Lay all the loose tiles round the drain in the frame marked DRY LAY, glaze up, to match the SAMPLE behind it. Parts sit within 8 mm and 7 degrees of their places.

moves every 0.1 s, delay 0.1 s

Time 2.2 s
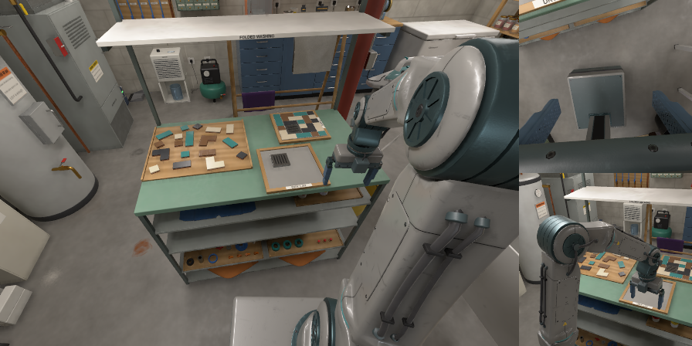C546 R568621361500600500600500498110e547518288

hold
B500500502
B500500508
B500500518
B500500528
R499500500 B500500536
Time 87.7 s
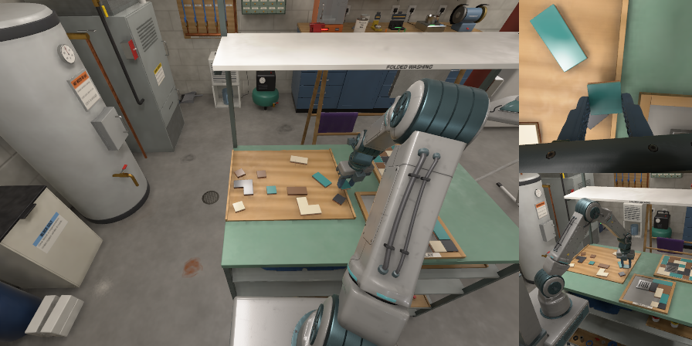C546 R591661392499599512599499516038e571542325

R545500467500503500500
R544500466500503500500
R545499466500503500500
R545500467500503500500
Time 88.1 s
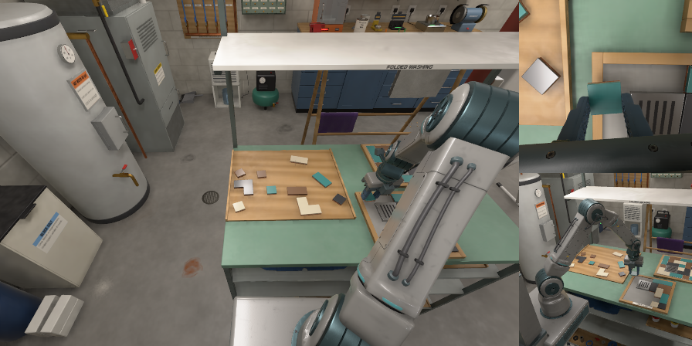C546 R609661377499599512599500511038e580540317

R545500467500504500500
R543501468500504500500
R539502470500503500500
R533504475500503500500
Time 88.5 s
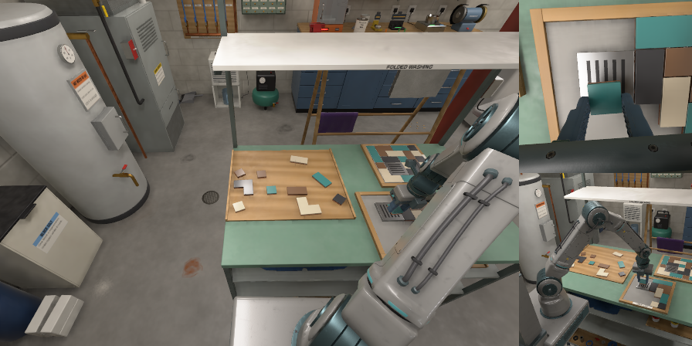C546 R628661363499599512600500506038e589540309

R526504481500503499500
R518504487499502499500
R512503491499502500500
R507503495500501500500
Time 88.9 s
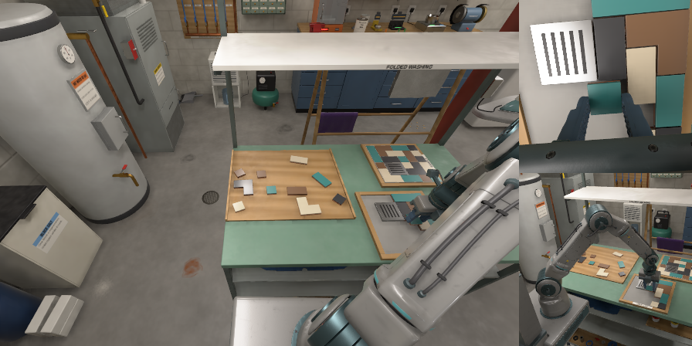C546 R639663355500599512600500502038e595542305

hold
hold
hold
R500505500
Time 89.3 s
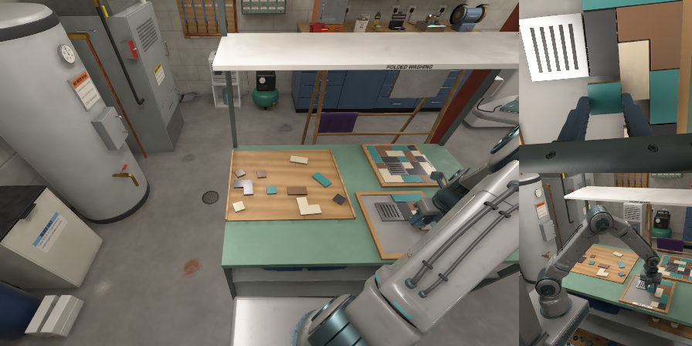C546 R641664353500599512600500502038e596543304

R500510500
R500512501
R500509501
R500507500
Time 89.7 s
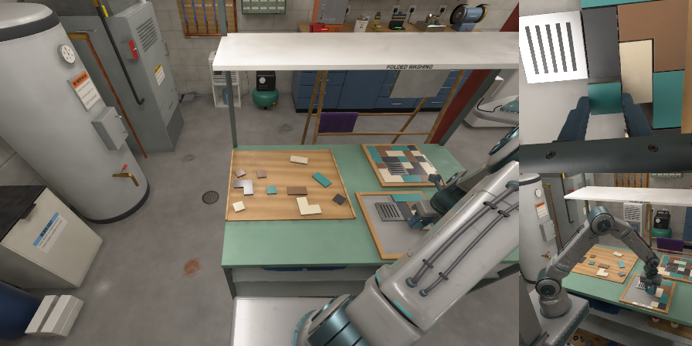C546 R641667353500599512600500502038e597544305

R500506500
R501504501
hold
R501500501
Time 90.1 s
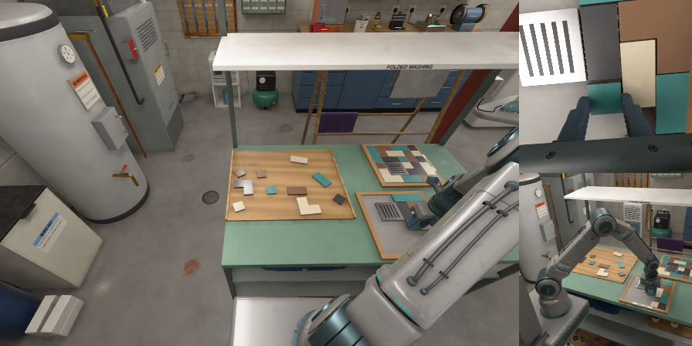C546 R641670354500599512600500502038e599546306

hold
hold
hold
R499500500500500500510
R499500500500500500506
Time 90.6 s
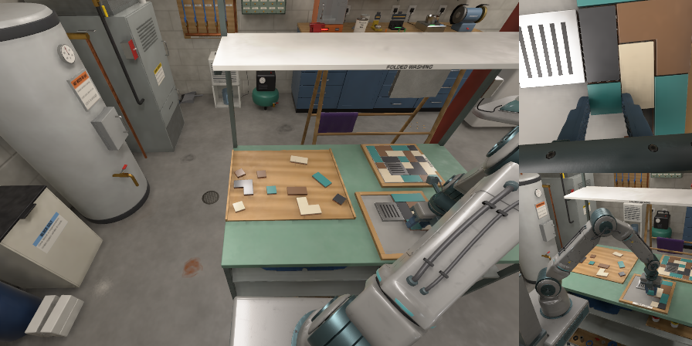C546 R641670354500599512600500502038e599546307

hold
hold
R500497500
R500491500
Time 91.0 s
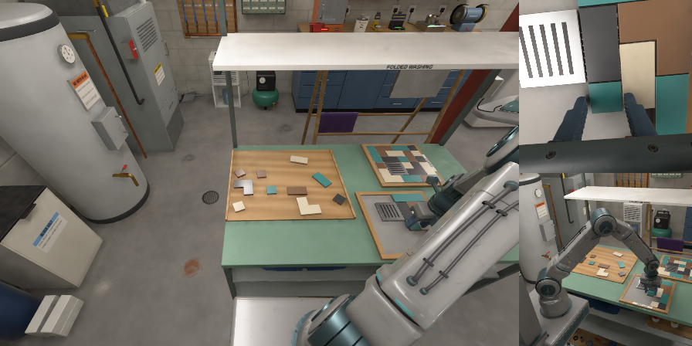C546 R641670354500599512600500502044e599546307

R496486502500502500504
R488485505499505500500
R477487511498509501500
R467489516498513501500
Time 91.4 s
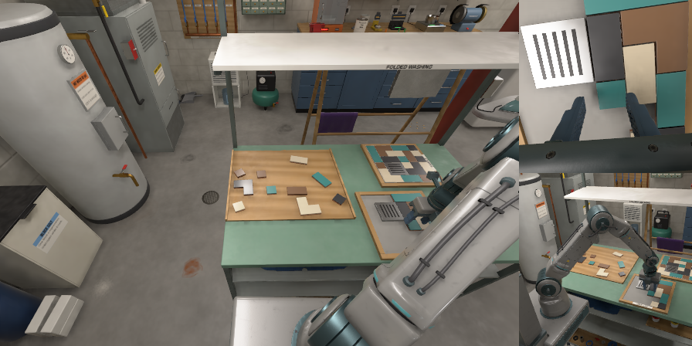C546 R638664356501599511600500497048e595543306

R459492520498516500500
R453495523497516500500
R450497524497516501500
R450499524497516501500
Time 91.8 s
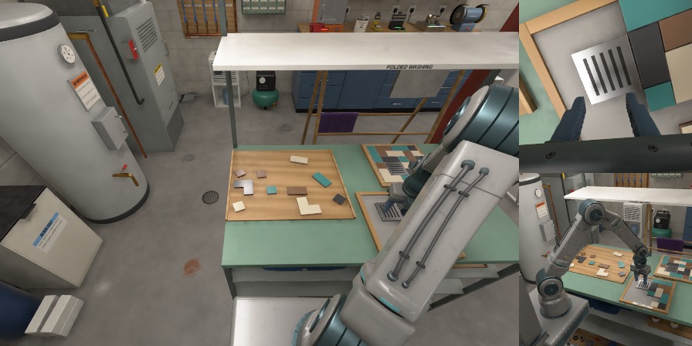C546 R620661364502600507597500474048e582539313

R450500524498516501500
R449500524498516501500
R452501523498517501500
R456502521497517502500
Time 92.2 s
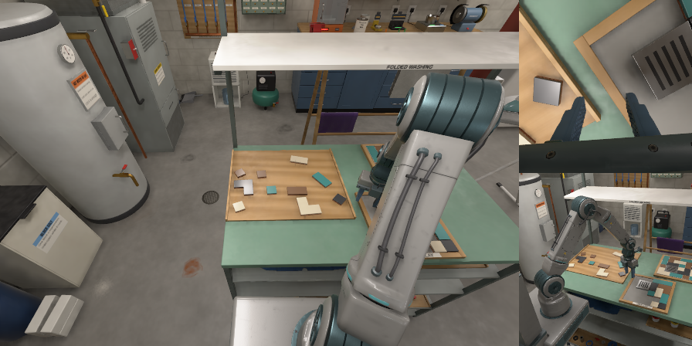C546 R599661375502600504588500452048e568538321

R462503518498515502500
R470504514498514501500
R479504509499511501500
R487504507499507501500
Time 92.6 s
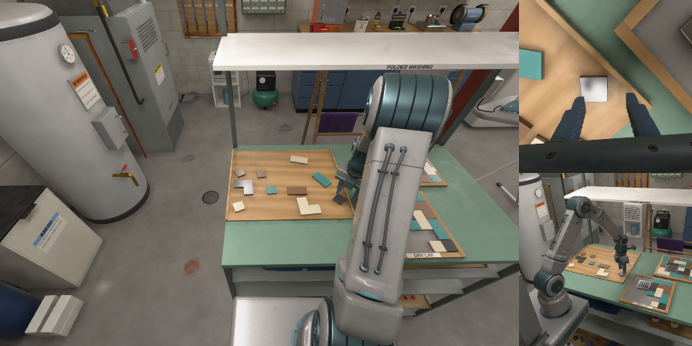C546 R585663382501600500575499434048e558540327

R493503504500504501500
hold
hold
hold
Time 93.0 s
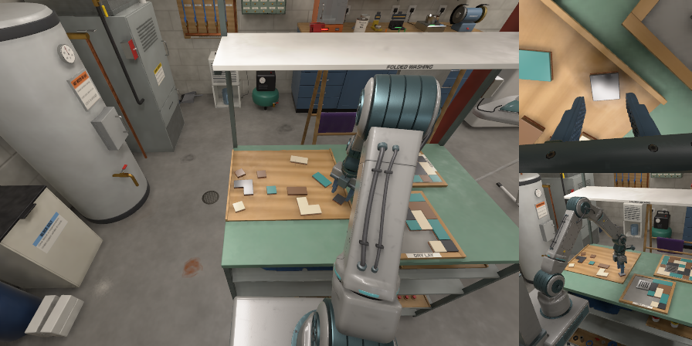C546 R582664383500600500572500430048e555541329

hold
R500508500
R500516500
R501518500
R501513500
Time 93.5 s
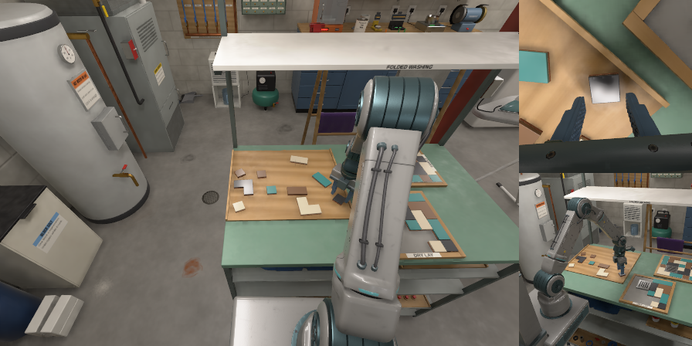C546 R582667383500600500572500430048e556542331

R500508500
R500505500
hold
hold
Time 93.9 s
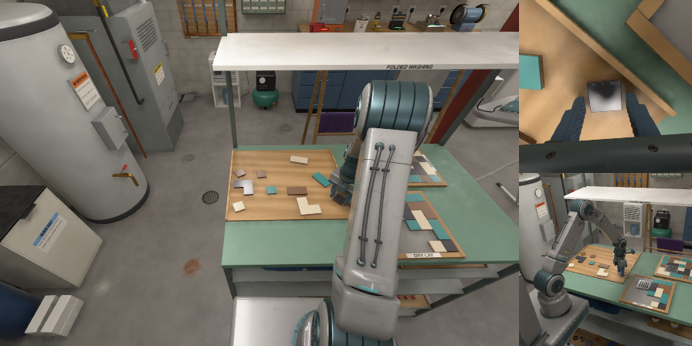C546 R582671383500600500572500430048e557545333

R500500500500500500460
R500500500500500500460
R500500500500500500462
hold
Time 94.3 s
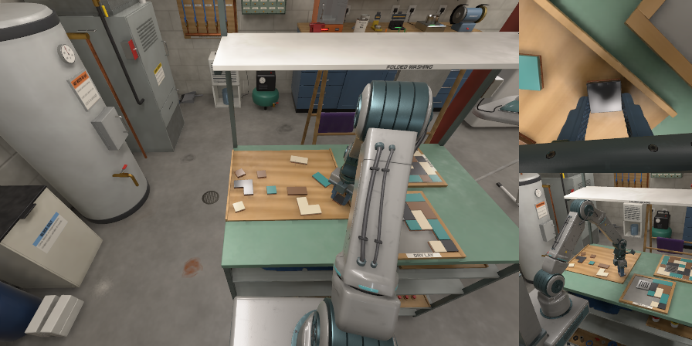C546 R582671383500600500572500430038e557545333

R500499500
R500494500
R501488499
R507483494500503500500
R514482488500506500500
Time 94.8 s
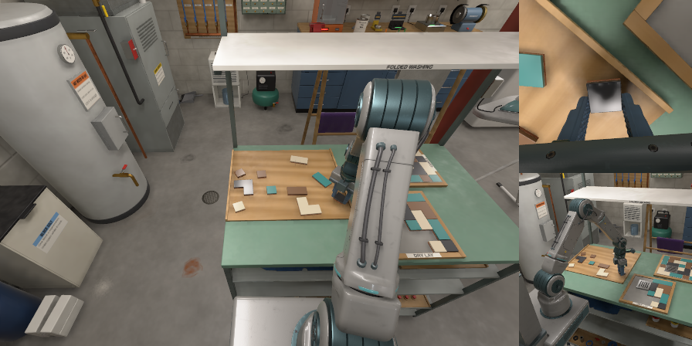C546 R582668383500600500572500430038e557543332

R524485481500510500500
R530488475499513500500
R537492471499514500500
R540495468500514500500
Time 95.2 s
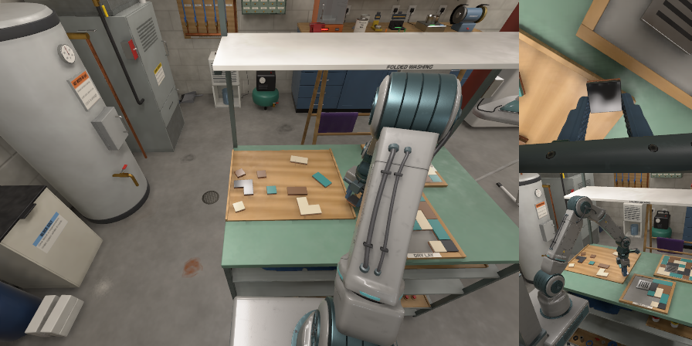C546 R593662374500600500560500420038e559539326

R542498466500514500500
R541499466500514500500
R541500466500514500500
R542500466500515500500
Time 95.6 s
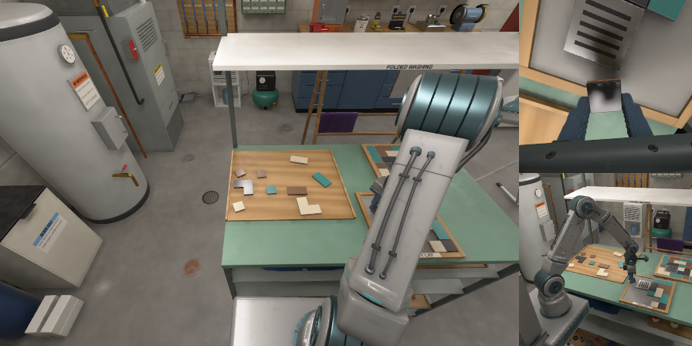C546 R610661360500600500542500409038e567537320

R542500465499515500500
R541501466499514499500
R538502469500514499500
R534503472500514500500
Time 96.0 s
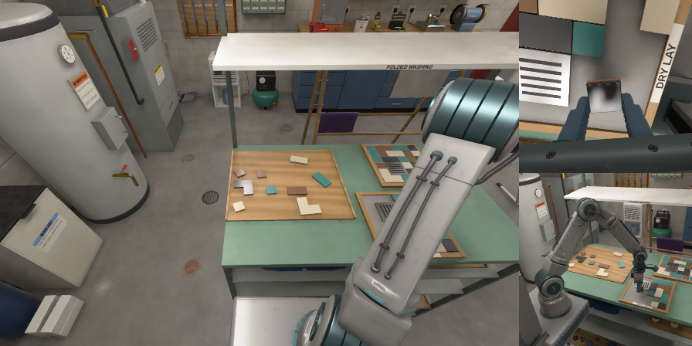C546 R627662345500600499522499402038e575537317

R527503478500513500500
R521504483500511500500
R514504489500508499500
R509503493500504499500
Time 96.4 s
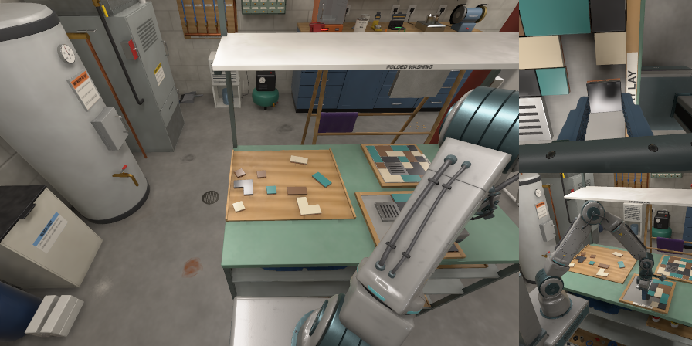C546 R638663336500600500504500400038e582540315

R503502497500502500500
hold
R500500500
hold
R500501500
R500506500
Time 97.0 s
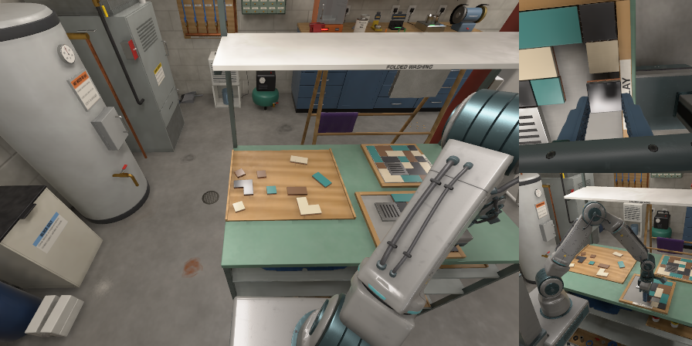C546 R639664335500600500501500400038e584540315

R500510501
R500511501
R500509500
R499509499
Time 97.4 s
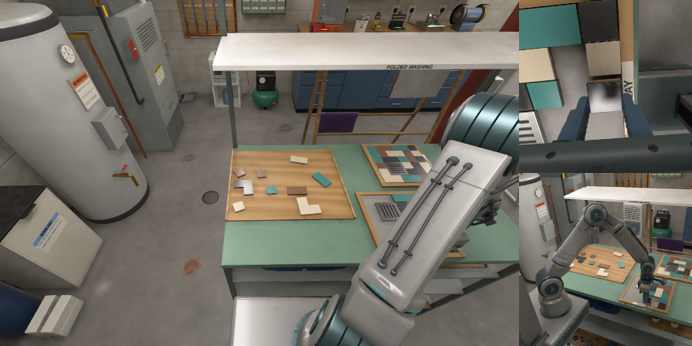C546 R639667336500600500501500400038e585542316

R500508499
R501506499
R501503499
hold
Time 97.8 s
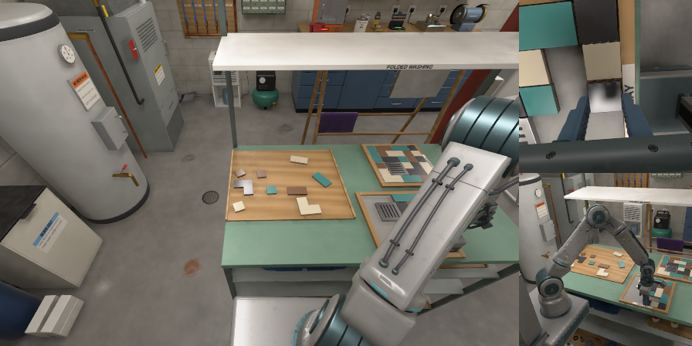C546 R640671335500600500501500400038e587544317

hold
R500500500
hold
R500500500500500500510
R500500500500500500506
hold
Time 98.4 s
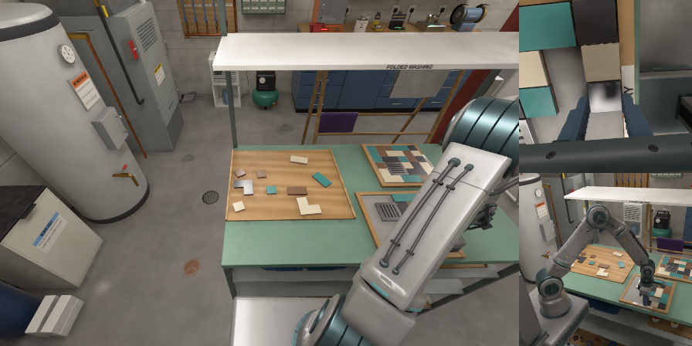C546 R640671335500600500501500400038e587544317

hold
R500499500
R500494500
R499488501500499500540
R493484504500496500540
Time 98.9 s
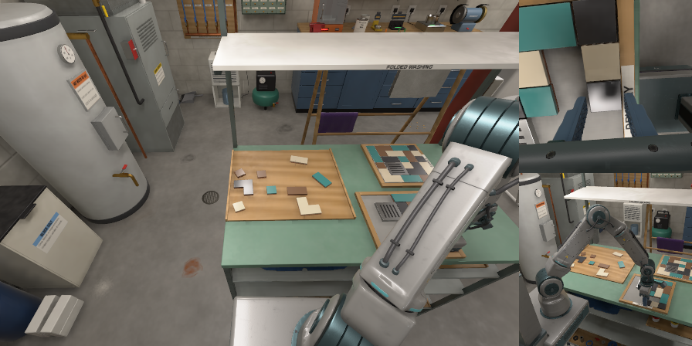C546 R640670335500600500501500400044e587544316

R485484509500492500540
R476485515500487500512
R468488520500484500500
R462492523500482500500
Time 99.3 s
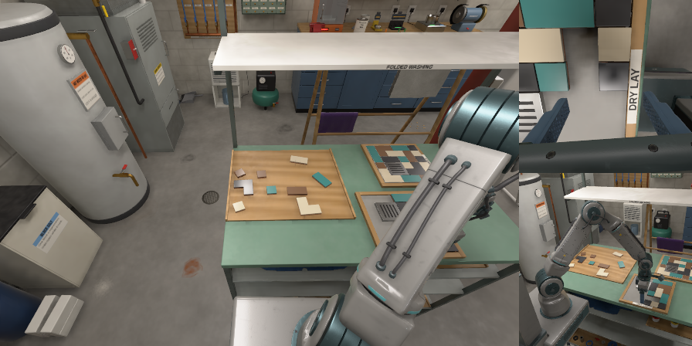C546 R634664339500600500513500401088e581539315

R458495526500481500500
R457498527500481500500
R456499527500482500500
R456500526500482500500
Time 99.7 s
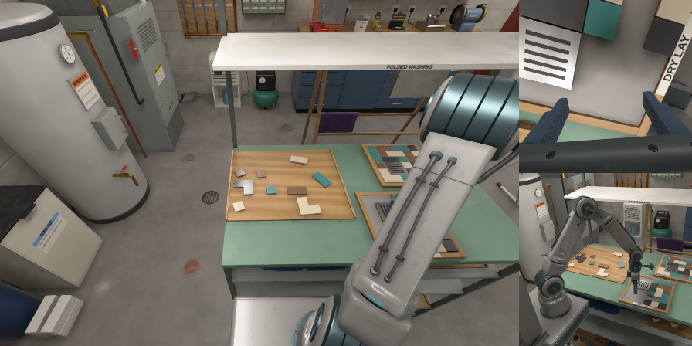C546 R617661349500600500539500408088e572535316

R456500526500482500500
R457500526500482500500
R457500527500482501500
R457500527500481501500
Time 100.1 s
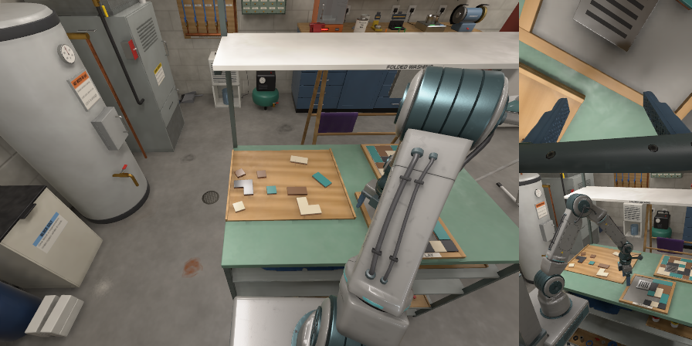C546 R599661361501600500561499421088e563534318

R456500527500481500500
R456500527500482500500
R456500527500482500500
R457500526500482500500
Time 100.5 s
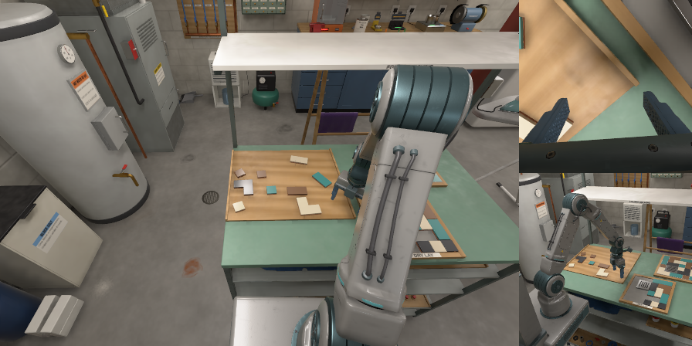C546 R581661372500600500580499441088e556535322

R457500526500482500500
R457500527500481500500
R457500527500481501500
R460501524500482501500
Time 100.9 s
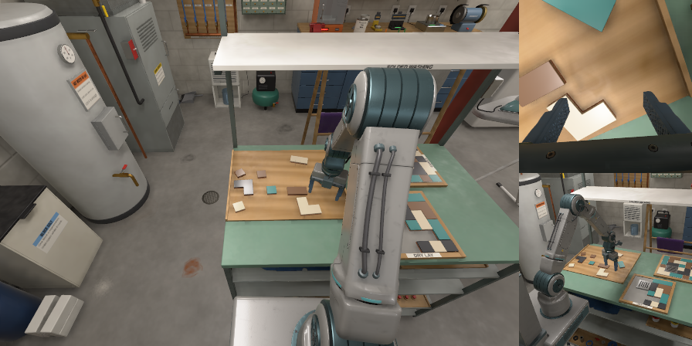C546 R563661384501600499593499464088e549537326

R465503522501482500500
R472504518501483500500
R478504514500486500500
R486504508500490500500
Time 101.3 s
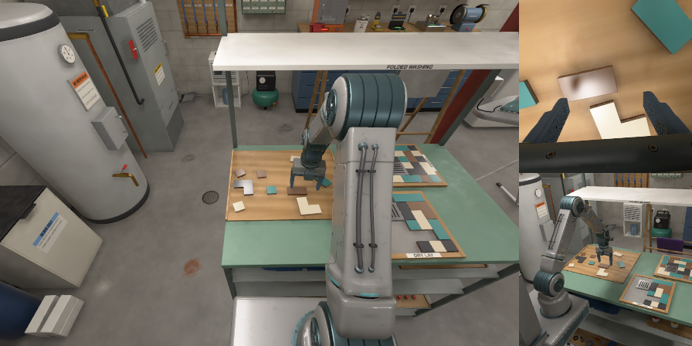C546 R548662393501600500600499490088e544541331

R491503505500494500500
R496502502
hold
hold
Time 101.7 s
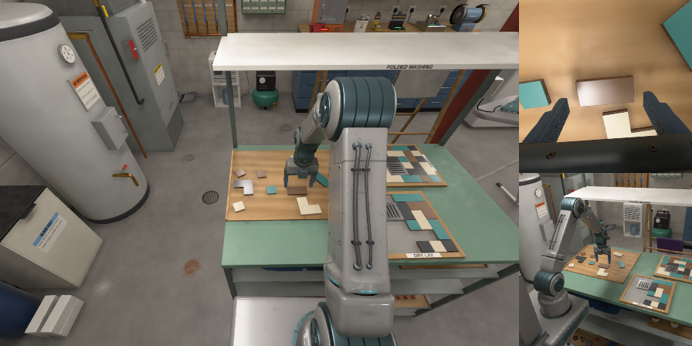C546 R543664396501600499600499500088e542543333

hold
R501508500
R501515500
R501517500
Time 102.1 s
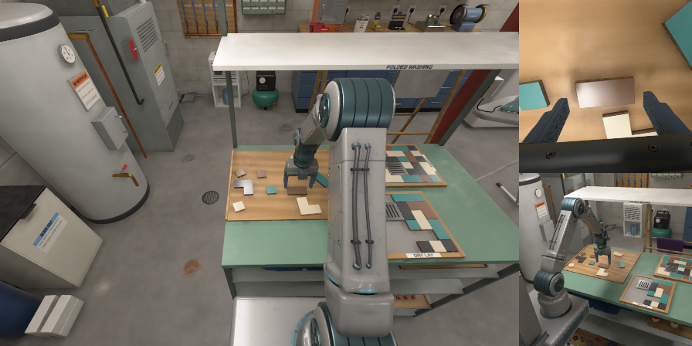C546 R543666396501600499600499500088e542544334

R500513500
R500509500
R500505501
hold
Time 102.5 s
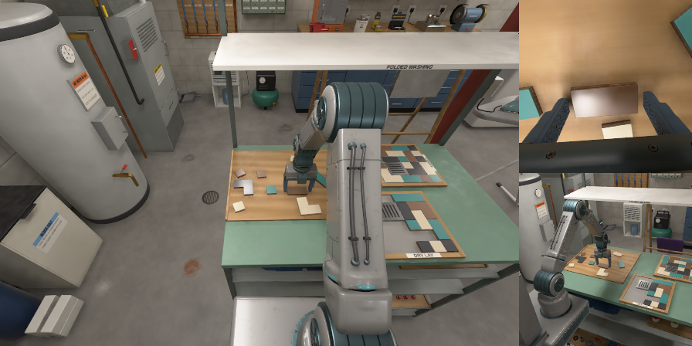C546 R543671396501600499600499500088e543547337

hold
R500500499500499500460
R500500499500499500460
R500500500500500500460
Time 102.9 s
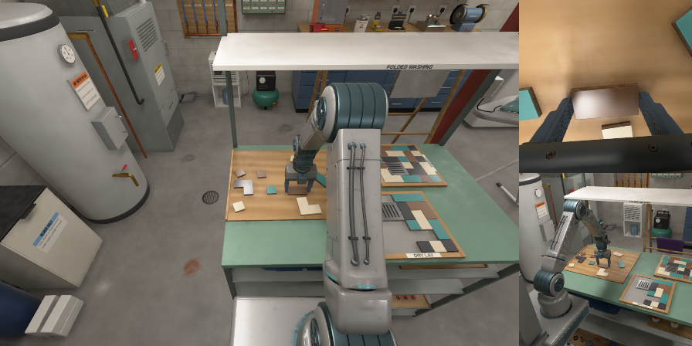C546 R544671396501600500600499501078e543547337

R500500500500500500490
R500499500500500500490
R500494500500500500490
R502487499
R509483496
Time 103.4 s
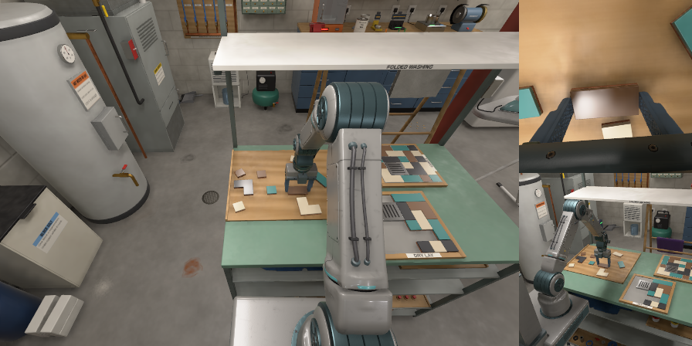C546 R544670396501600499600499501078e543547337

R518482492
R528485486
R537488482
R545492479
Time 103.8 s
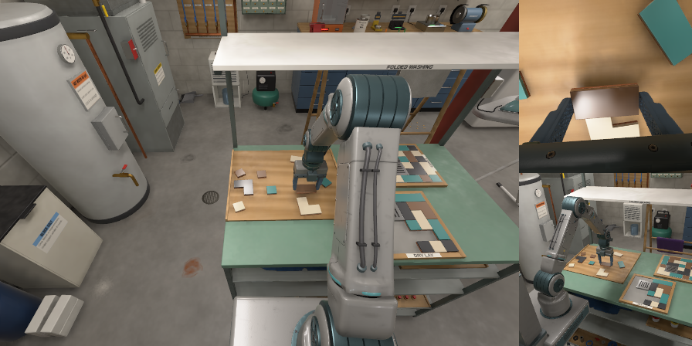C546 R552663391501600500600499501078e546542331

R549495477
R551498475
R551499475
R551500476
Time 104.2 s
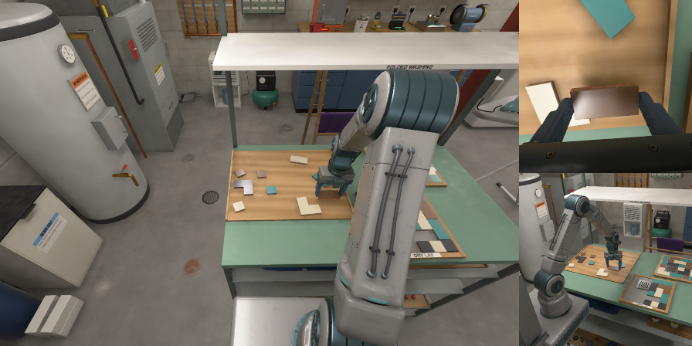C546 R573661381500600500600500501078e556538325

R551500476
R551500475
R551499475
R551500475
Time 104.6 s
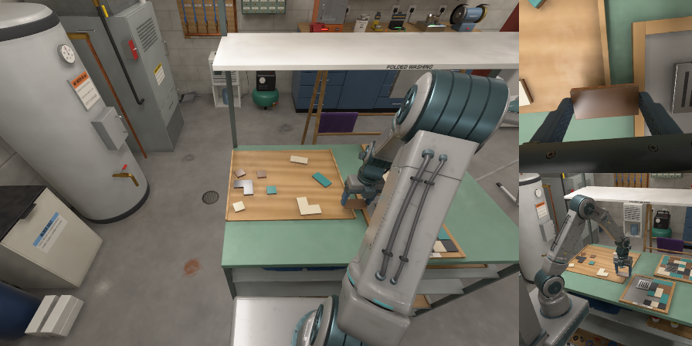C546 R594661371500600499600500501078e567536320

R551500476
R551500476500499500500
R551500476
R551500475
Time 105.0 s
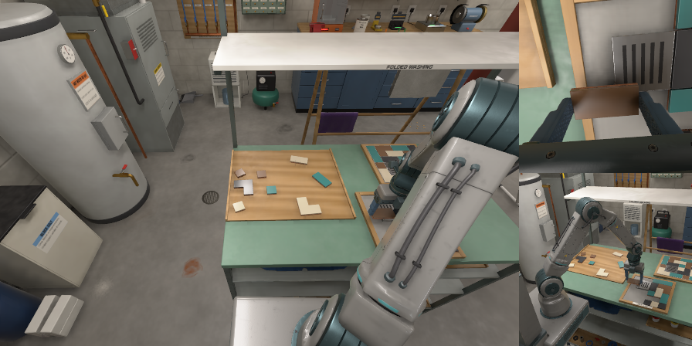C546 R615661360500600500600500502078e578537314

R550500476
R547501477
R542503480
R534503484
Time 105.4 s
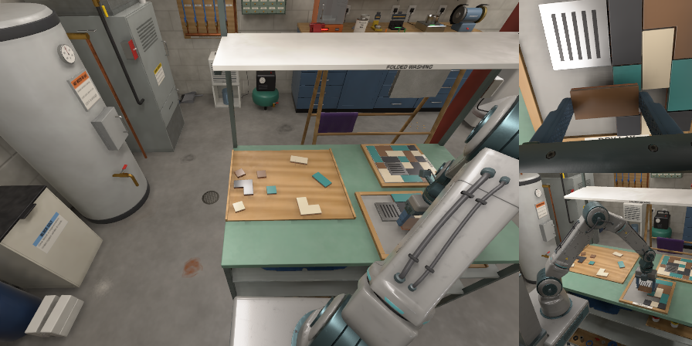C546 R636662350500600499600500502078e589540309

R525504488
R516504492
R510503495
hold
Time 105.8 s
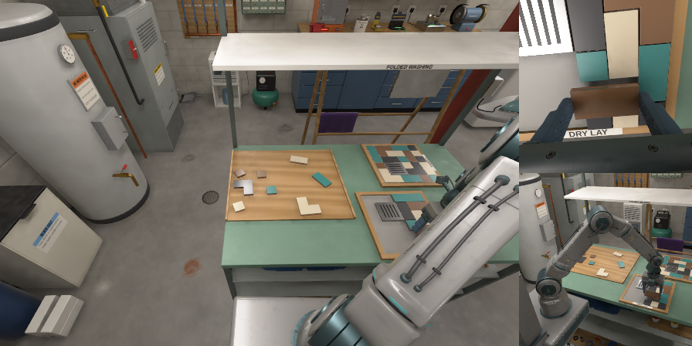C546 R645664346500600499600500502078e595544307

R501500499
hold
hold
R500505500
R500510500
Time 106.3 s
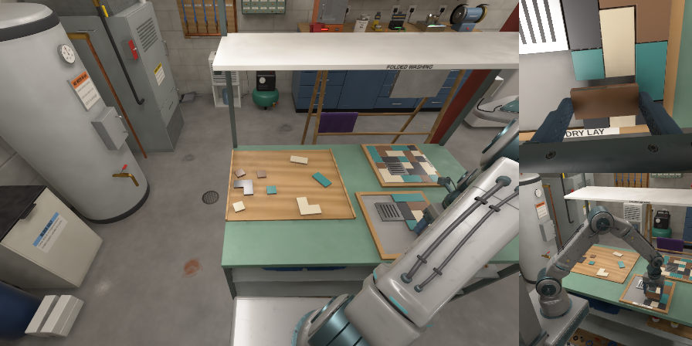C546 R646664345500600499600500502078e596544307

R500512500
R499510500
R499508500
R500506500
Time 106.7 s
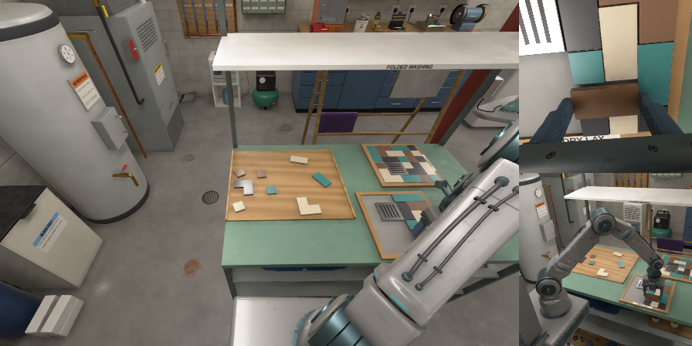C546 R646668345500600499600500502078e598546308

R501504500
R502502500
hold
hold
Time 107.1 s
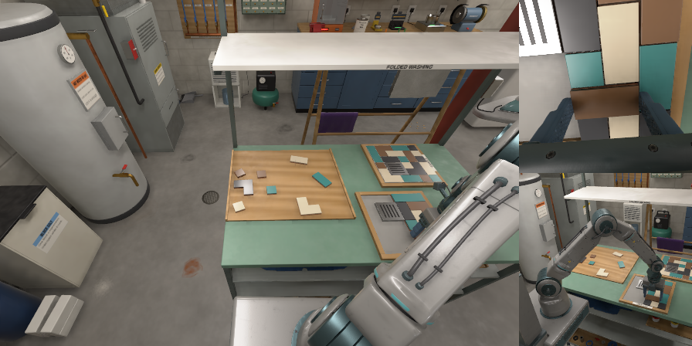C546 R646670345500600499600500502078e599547309

hold
R500499500500500500510
R500499500500500500506
hold
hold
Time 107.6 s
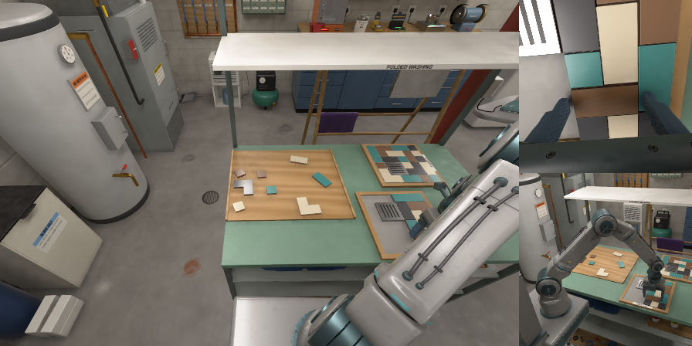C546 R646670345500600499600500502084e599547309

R500497500
R500492500
R495487502500500500464
R488485506
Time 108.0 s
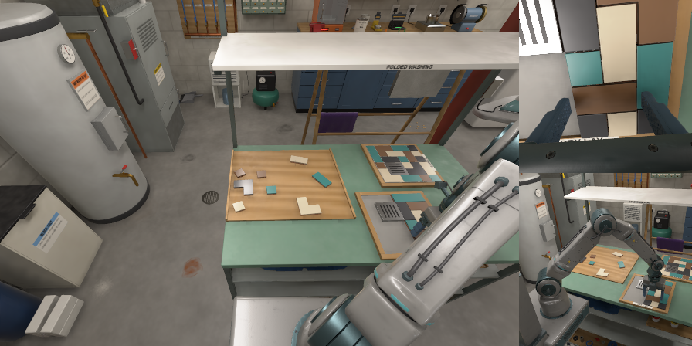C546 R646668345500600499600500502070e598547308

R478485512
R468488517500499500500
R460491521
R455494523500499500500
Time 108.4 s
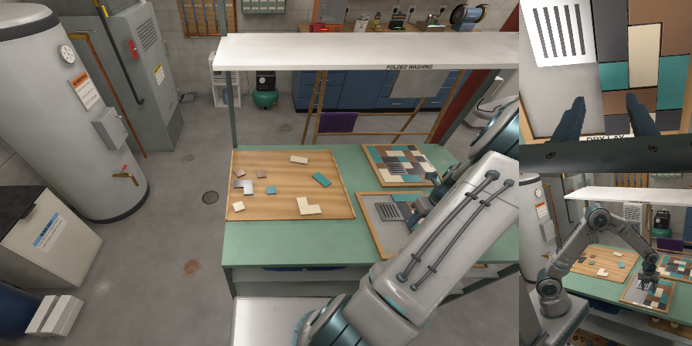C546 R636662351500600500600500502048e591542309

R452497525500499500500
R451499525
R451500525500499500500
R451500525500498501500
